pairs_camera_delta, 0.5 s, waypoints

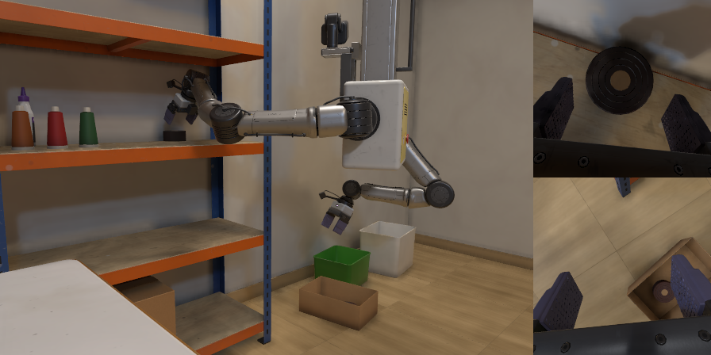R 264 202 1637, -49 87 -5, -31 -13 94, 94. L -337 -224 1560, -47 73 49, 64 -10 76, 94. Base. Camera 871, 0 -99 -14

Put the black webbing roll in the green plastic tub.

R: position x=+0 y=+0 z=-1 | L: position x=-16 y=+41 z=+14 rotation rx=+0.6 ry=-0.2 rz=+0.6 | base forward=+0 left=+0 turn_left=+0.0
